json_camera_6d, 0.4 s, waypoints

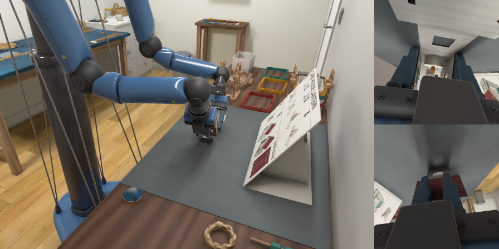R 53 24 923, 11 51 85, -96 -15 22, 22. L 98 1 1101, -21 95 -24, 96 15 -22, 58. Base. Camera 568, 2 -87 -50
{"right": {"position": [0.053, 0.024, 0.923], "rotation": [-0.243, 0.845, -0.477, -0.963, -0.152, 0.222], "gripper": 0.022}, "left": {"position": [0.098, 0.001, 1.101], "rotation": [0.174, 0.273, 0.946, 0.963, 0.153, -0.222], "gripper": 0.058}, "base": [0.000, 0.000, 0.000]}

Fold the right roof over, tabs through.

{"right": {"position": [0.069, -0.017, 0.962], "rotation": [-0.243, 0.845, -0.476, -0.963, -0.152, 0.221], "gripper": 0.022}, "left": {"position": [0.099, 0.002, 1.101], "rotation": [0.174, 0.273, 0.946, 0.963, 0.153, -0.221], "gripper": 0.057}, "base": [0.000, 0.000, 0.000]}
